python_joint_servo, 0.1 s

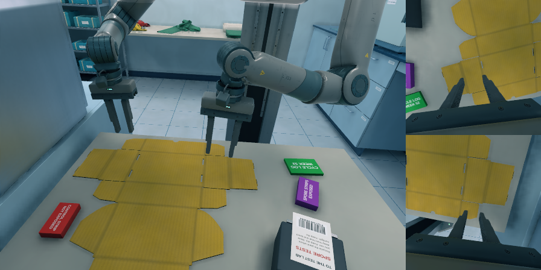R joints 0 49 -22 110 49 -86 14, 403 -394 73, -3 8 -100, 25 -96 -8, 35. L joints 24 5 -56 100 24 -106 70, 437 -49 96, 1 -5 -100, 16 -99 5, 55. Torso joints 945. Base. Camera 954 46 488, -80 -23 -55, -30 95 4
right.servo_j([0.008, 0.858, -0.390, 1.913, 0.857, -1.509, 0.248])
right.gripper.move(0.035)
left.servo_j([0.418, 0.079, -0.981, 1.746, 0.421, -1.848, 1.228])
left.gripper.move(0.055)
torso.move(0.945)
base.move(0.000, 0.000, 0.000)

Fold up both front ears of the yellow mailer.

right.servo_j([0.006, 0.857, -0.390, 1.914, 0.852, -1.506, 0.250])
left.servo_j([0.302, 0.086, -1.027, 1.854, 0.335, -1.860, 1.329])
left.gripper.move(0.042)
